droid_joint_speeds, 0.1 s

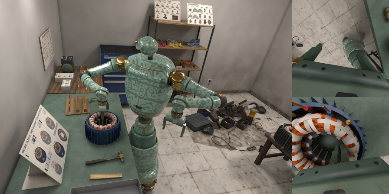R joints 69 46 -83 121 103 -108 155, 373 -177 923, -1 0 -100, -73 -69 0, 7. L joints 69 82 -62 130 126 -114 84, 338 358 1040, -1 -1 -100, 0 -100 1, 110. Torso joints 371. Base. Camera 1245 585 1772, -78 -38 -49, -49 86 11

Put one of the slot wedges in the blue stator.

[-0.01, 0.03, 0.01, 0.04, -0.01, 0.01, 0.00, 0.83, 0.01, 0.00, 0.00, 0.04, 0.01, -0.02, 0.05, 0.00, 0.000, 0.000, 0.000, 0.00]
